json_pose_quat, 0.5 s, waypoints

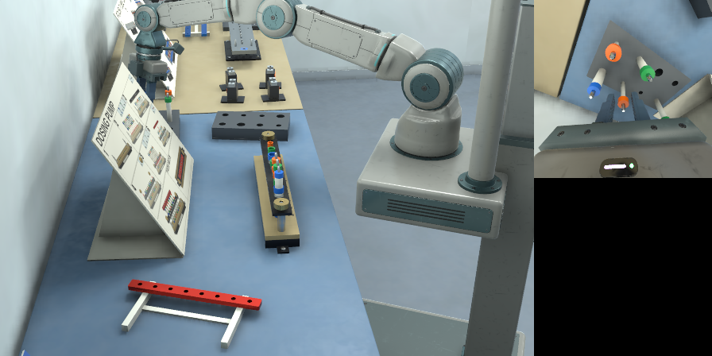R 799 -12 90, 10 17 -98, -89 46 -1, 30. Base. Camera -135 1564 844, 31 -82 -48, -94 -35 -1
{"arm": {"position": [0.799, -0.012, 0.090], "rotation": [0.087, -0.516, 0.851, 0.049], "gripper": 0.030}, "base": [0.000, 0.000, 0.000]}

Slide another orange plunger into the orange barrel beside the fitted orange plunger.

{"arm": {"position": [0.799, -0.012, 0.094], "rotation": [0.087, -0.519, 0.849, 0.047], "gripper": 0.000}}
